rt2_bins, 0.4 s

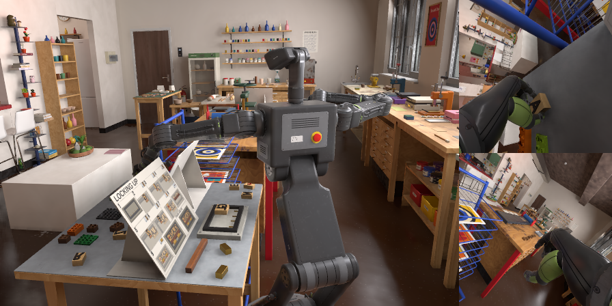R 472 -229 321, 50 7 -86, 86 5 51, 37, tips 15 11 124, 15 82 126, 6 44 74, -10 40 66, -22 40 59. L 505 615 20, 2 38 -93, -100 -2 -3, 18, tips 15 -23 124, 16 -69 125, 6 -43 69, -9 -40 61, -21 -40 55. Base. Camera -1315 654 657, 93 -26 -26, -28 -96 -2

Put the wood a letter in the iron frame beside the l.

0 128 128 128 128 128 128 157 128 128 128 128 128 128 128 128 128 128 128 128 128 128 128 128 128 144 128 128 128 245 128 128 128 128 128 128 128 128 125 128 127 125 127 128 126 128 128 128
